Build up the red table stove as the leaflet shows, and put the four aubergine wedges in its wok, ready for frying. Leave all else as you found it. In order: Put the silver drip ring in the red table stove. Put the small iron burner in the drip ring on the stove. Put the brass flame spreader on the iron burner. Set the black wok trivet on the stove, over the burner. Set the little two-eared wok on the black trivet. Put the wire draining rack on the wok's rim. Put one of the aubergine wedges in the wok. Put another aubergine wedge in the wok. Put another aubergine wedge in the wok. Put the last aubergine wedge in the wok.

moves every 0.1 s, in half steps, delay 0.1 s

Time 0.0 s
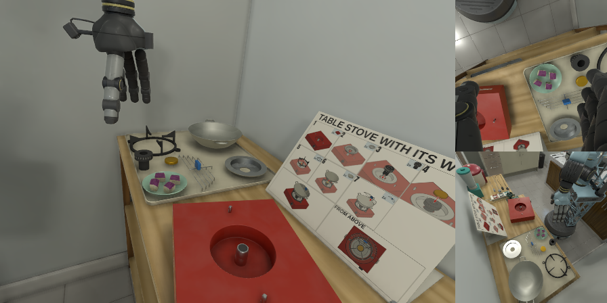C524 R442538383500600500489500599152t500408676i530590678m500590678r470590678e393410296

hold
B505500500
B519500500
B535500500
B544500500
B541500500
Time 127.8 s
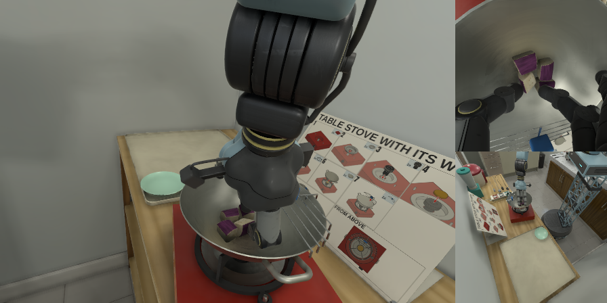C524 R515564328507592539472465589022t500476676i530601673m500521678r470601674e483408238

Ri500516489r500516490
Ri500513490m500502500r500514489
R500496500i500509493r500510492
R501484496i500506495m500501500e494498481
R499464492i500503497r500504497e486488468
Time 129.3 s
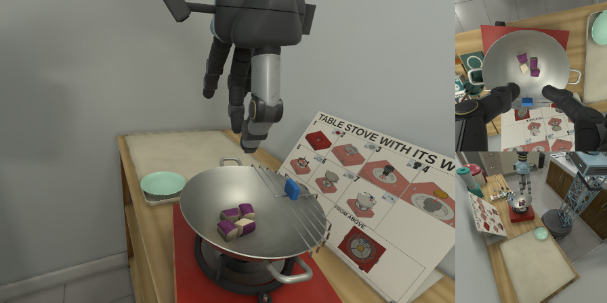C524 R505524328503600508476493597032t500471676i530624657m500527678r470625657e466378246

R494486503492500503500
R498496502496500501500
hold
hold
hold
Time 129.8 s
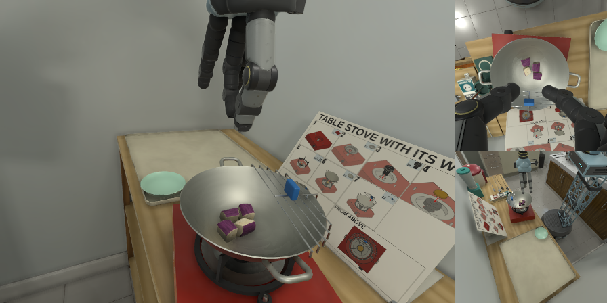C524 R503520329500600500476500597032t500471676i530624657m500527678r470625657e465375251

hold
hold
R500500498
hold
hold
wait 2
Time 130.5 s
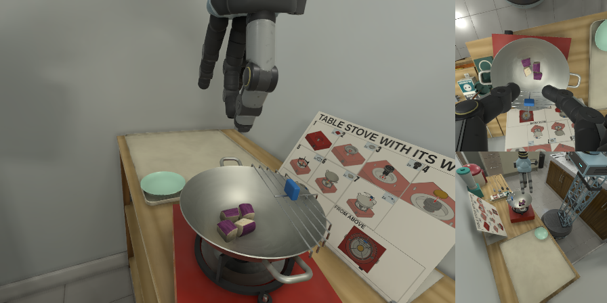C524 R503520328500600500476500597032t500471676i530624657m500527678r470625657e465375251

hold
hold
hold
hold
hold
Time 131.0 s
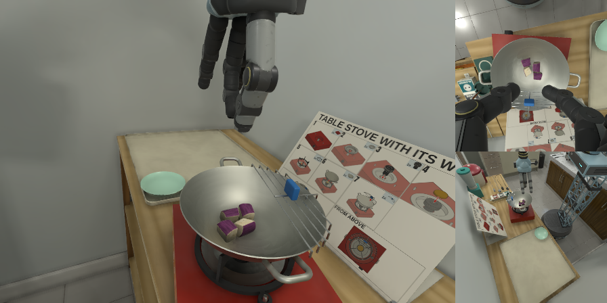C524 R503520328500600500476500597032t500471676i530624657m500527678r470625657e465375251

hold
hold
hold
hold
hold
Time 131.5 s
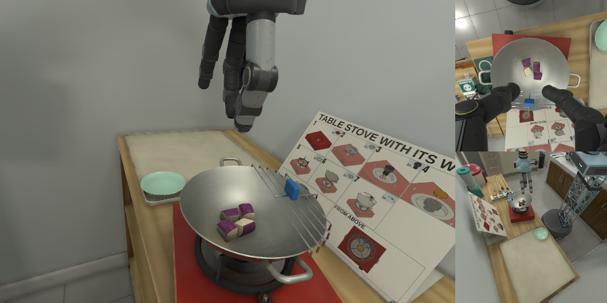C524 R503520328500600500476500597032t500471676i530624657m500527678r470625657e465375251

done
